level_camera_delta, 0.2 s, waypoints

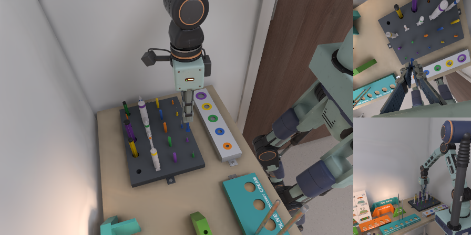R 1 450 413, -1 100 -1, -10 0 99, 6. Base. Camera 608, -5 75 66, 100 6 0

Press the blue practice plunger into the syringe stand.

R577540540500500499494 B500500500
